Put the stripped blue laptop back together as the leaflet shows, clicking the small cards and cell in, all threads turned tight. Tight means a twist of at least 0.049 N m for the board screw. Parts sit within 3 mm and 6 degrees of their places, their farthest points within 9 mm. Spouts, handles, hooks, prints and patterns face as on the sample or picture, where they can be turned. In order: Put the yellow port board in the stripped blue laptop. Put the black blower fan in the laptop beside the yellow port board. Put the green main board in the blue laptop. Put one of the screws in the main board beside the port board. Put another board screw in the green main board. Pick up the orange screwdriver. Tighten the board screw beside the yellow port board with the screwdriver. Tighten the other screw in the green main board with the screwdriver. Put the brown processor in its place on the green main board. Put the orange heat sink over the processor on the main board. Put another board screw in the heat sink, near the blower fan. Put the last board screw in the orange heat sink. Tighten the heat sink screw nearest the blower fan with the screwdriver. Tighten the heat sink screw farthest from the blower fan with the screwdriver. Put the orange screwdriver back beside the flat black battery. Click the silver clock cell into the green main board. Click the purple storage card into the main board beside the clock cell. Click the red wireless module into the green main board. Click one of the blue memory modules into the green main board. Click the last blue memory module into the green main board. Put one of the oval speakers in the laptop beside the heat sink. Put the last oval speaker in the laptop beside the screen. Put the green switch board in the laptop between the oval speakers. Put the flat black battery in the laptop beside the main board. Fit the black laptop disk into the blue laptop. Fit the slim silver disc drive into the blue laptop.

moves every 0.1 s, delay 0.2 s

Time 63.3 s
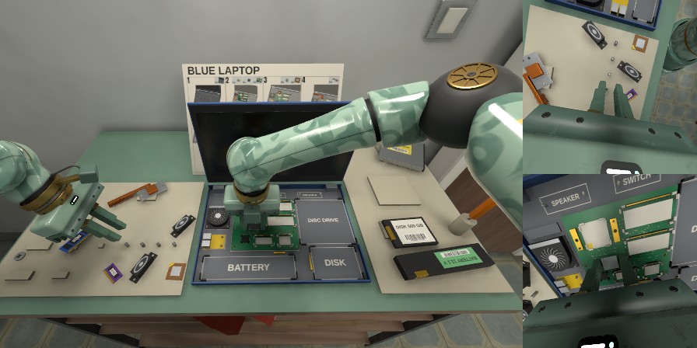C547 R499626318502600501600498502032e561537304 L430612305541591502502501400016e368543246 E499547

R506470500500499500500 L547509500
R510459500500498500500 L543508500
R514448499500498500500 L531509499
R517442499500497500516 L517509499
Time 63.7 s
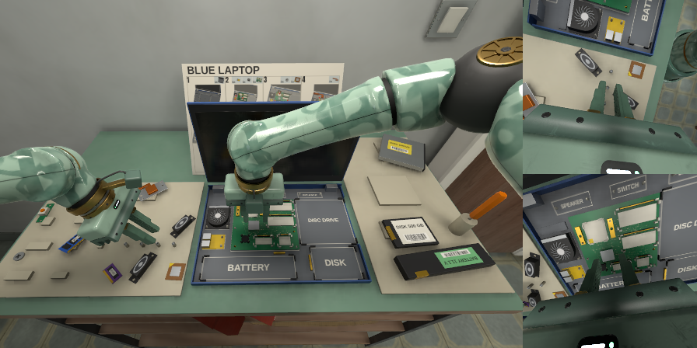C547 R500615318502600502600498503032e564531304 L448615305541591501501501400016e372544257 E499547

R520442499500496500500 L507507499
R524447499500496499500 L502505500
R534461498499493499500
R545475499499489500500
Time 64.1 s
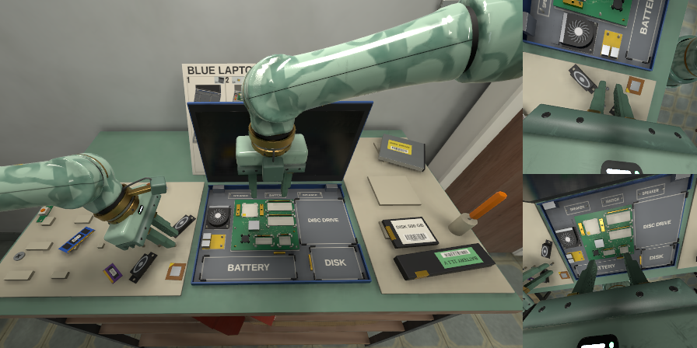C547 R508591318501600502600498507048e574516300 L455619305541591501502501400016e376546265 E499547

R556488499500485500500
R562497499500483499500
R564500499500483499500
R565501499499483499500
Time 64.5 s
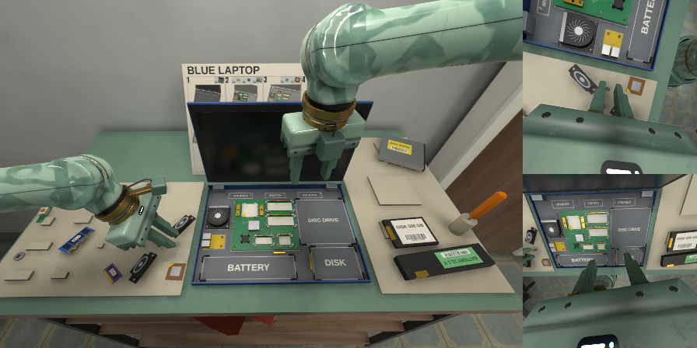C547 R529582317501600502597498525048e593512293 L455619305541591501502501400016e376546265 E499547

R565501499499483499500
R565501499500483499500
R564501499500483499500
R565501498500482499500
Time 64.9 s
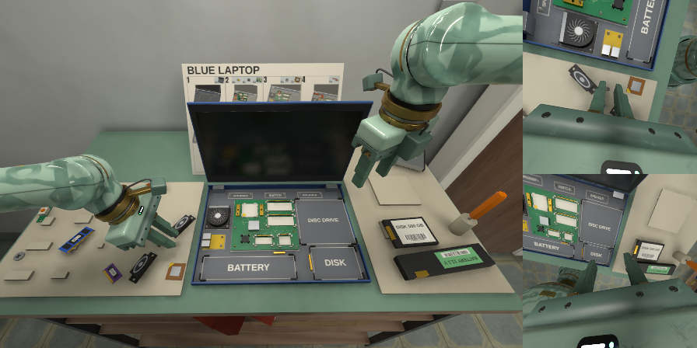C547 R556582317501600501587499548048e616519281 L455619305541591502502501400016e376546265 E499547

R565501498500482499500
R565501499500483499500
R565501499499483498500
R565501499499483498500
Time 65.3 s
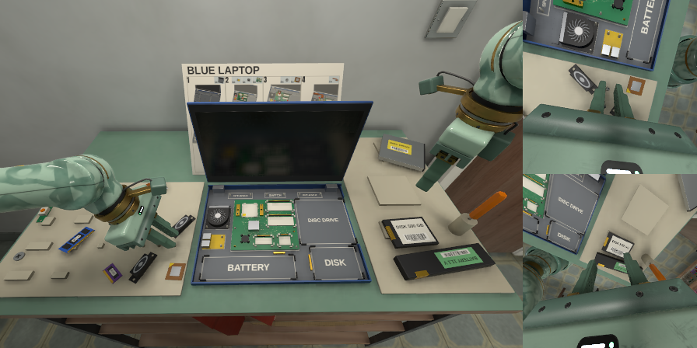C547 R580582317500600501574499567048e631527264 L455619305541591502502501400016e376546265 E499547

R562504499500486499500
R558506499500488499500
R544506498500491499500
R528505499500495499500
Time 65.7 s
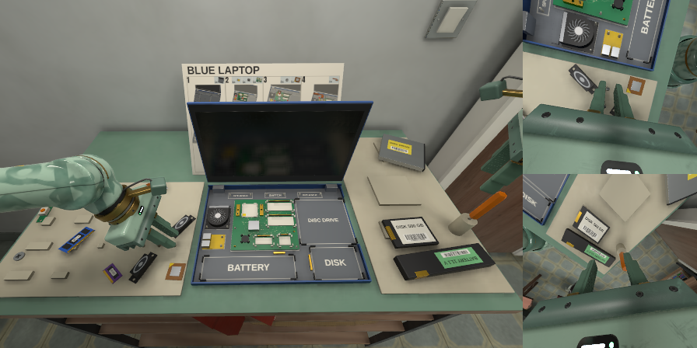C547 R611583317500600500554499584048e638534250 L455619305541591502502501400016e376546265 E499547

R515503500
R505501500
hold
hold
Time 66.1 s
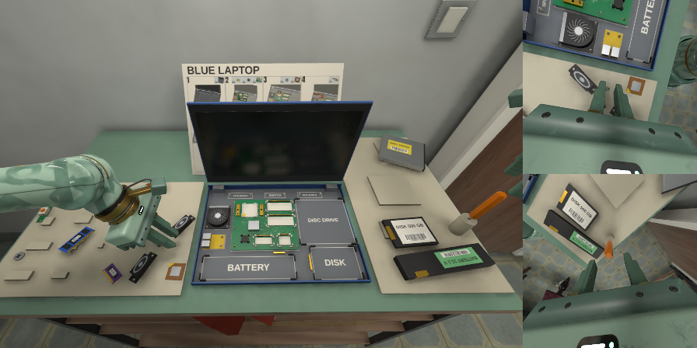C547 R621584317501600500548500588048e640537246 L455619305541591502502501400016e376546265 E499547

hold
L500502500
L500505500
L500507500
L500507500
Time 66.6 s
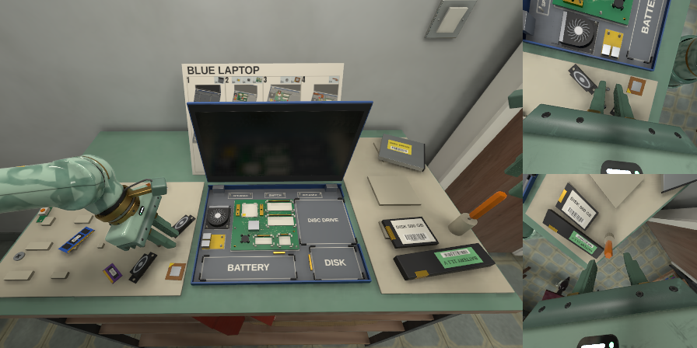C547 R621585317501600500548499587048e640537246 L455620305541591502502501400016e376546265 E499547

L500506500
L500504500
L500502499
hold
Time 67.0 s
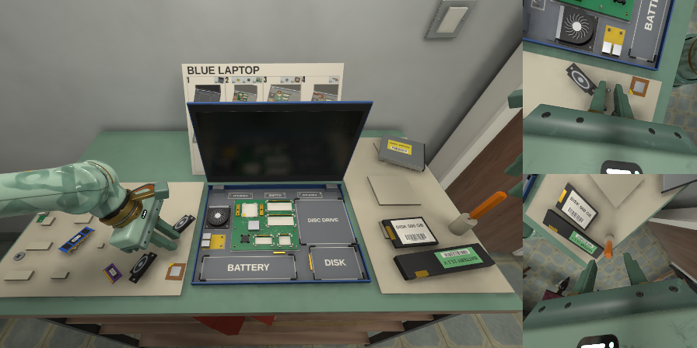C547 R621585317501600500548499587048e640537246 L455623306541591501502501400016e377548265 E499547

hold
L500499500500500500496
hold
L500500500500500500497
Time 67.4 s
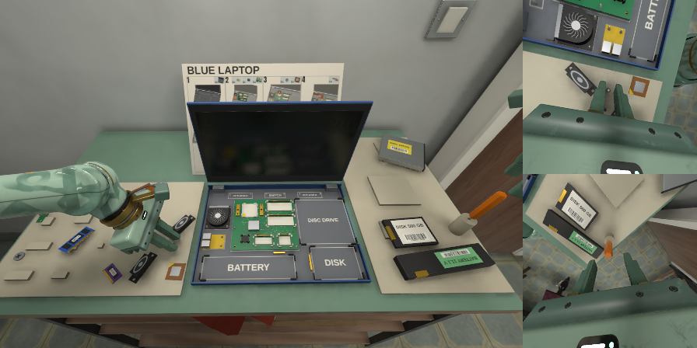C547 R621585317501600500548499587048e640537246 L455624305541591501502501400013e377548265 E499547

hold
L500500500500500500497
L500499500
hold
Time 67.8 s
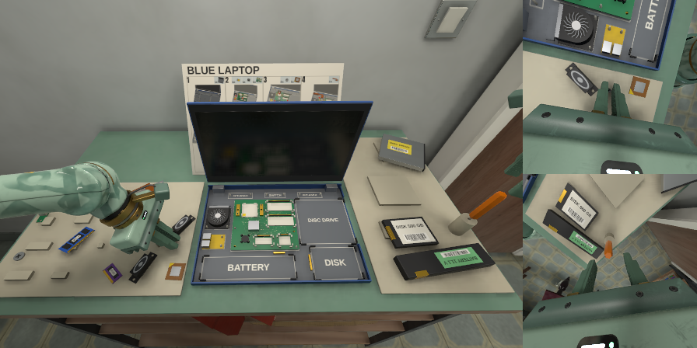C547 R621585317501600500548499587048e640537246 L455624305541591501502501400007e377548265 E499547

hold
L500497499
L500495499
L501491500500499500500
L504487500499497501500
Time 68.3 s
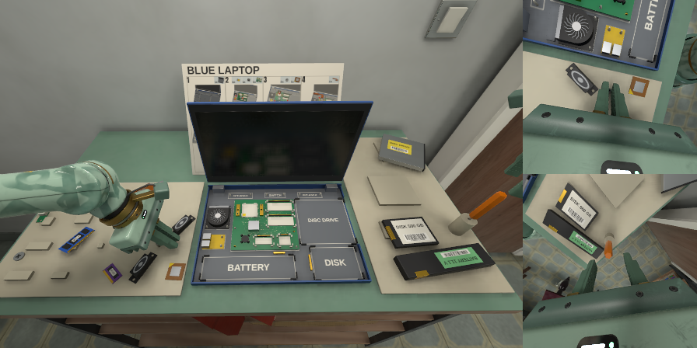C547 R621585317501600500548499587048e640537246 L455623305541591501502501400006e377548265 E499547

L513485500498488503500
L523485500497479505500
L528488500497469506500
L529492500498461507500e527485533
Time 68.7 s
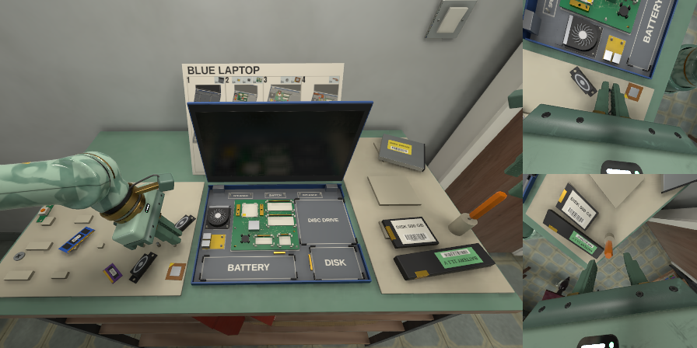C547 R621585317501600500548499587048e640537246 L459617306538592504514499401006e378546267 E499547

L526496499499457505500e531488533
L522498500500456503500e532494530
L521500500502455501500
L522502500504455500500
